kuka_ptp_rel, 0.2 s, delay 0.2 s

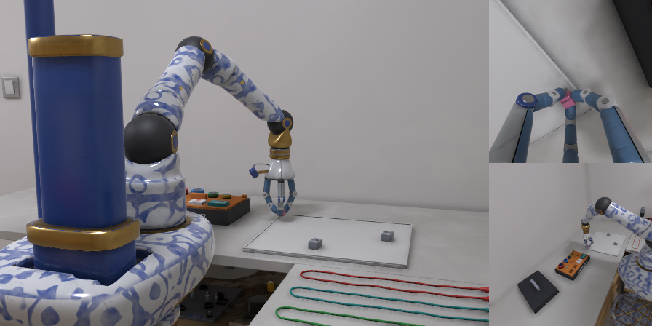R joints -10 52 -38 90 38 52 -62, 560 -134 41, -1 1 -100, 93 36 -1, 16, tips 0 -18 146, 9 5 146, -17 10 146. Torso joints 527. Base. Camera -862 -522 401, 93 32 -15, 33 -94 -1

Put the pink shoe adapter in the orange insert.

PTP_REL {A1 -6.22, A2 -1.64, A3 -1.81, A4 0.93, A5 -0.03, A6 1.19, A7 2.91}
GRIP(0.9)
SET_index({index_x -1.1, index_y -0.5, index_z 0.6})
SET_torso({t1 -1.0})
